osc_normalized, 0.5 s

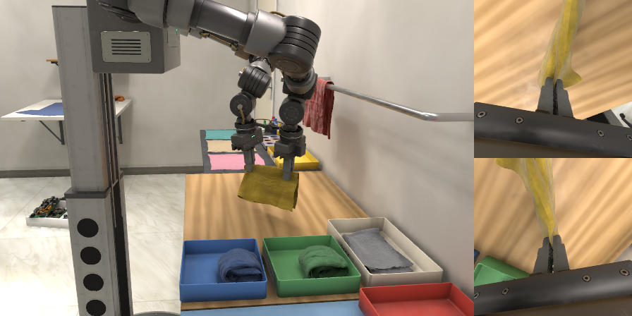R 472 -23 152, 0 13 -99, 61 79 10, 4. L 363 61 151, 13 2 -99, -61 -79 -10, 3. Base. Camera 289 -1168 537, 2 96 -28, 100 -2 1

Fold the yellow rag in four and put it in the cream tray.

[0.118, -0.069, 0.139, 0.104, -0.080, -0.192, 1.00, 0.186, 0.007, 0.141, 0.104, -0.094, -0.198, 1.00, 0.000, 0.000, 0.000]
